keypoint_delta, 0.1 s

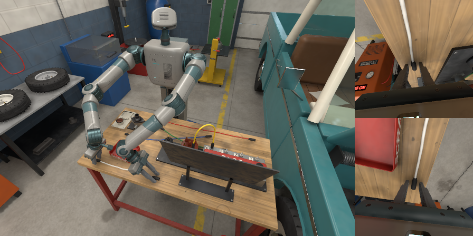R -500 899 610, -29 95 10, -30 0 -95, 36. L -125 897 492, 57 80 -18, 30 0 95, 36. Base. Camera 915, 0 67 74, 100 0 0

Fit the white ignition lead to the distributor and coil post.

R500500500489501466511501534 L500500500488500466510500534 B500500500
